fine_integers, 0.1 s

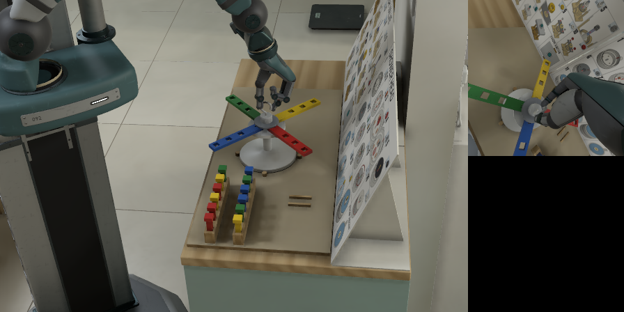R 190 478 157, -5 -35 -94, 20 91 -35, 8, tips 14 30 125, 15 62 126, 7 44 74. Base. Camera 1473 -173 1061, -74 32 -59, 44 90 -6
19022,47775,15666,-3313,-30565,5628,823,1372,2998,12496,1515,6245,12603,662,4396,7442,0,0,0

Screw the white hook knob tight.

18913,47764,15651,-669,-31578,5757,0,2622,4029,12283,1607,5502,12402,659,4390,7445,-4,2,2
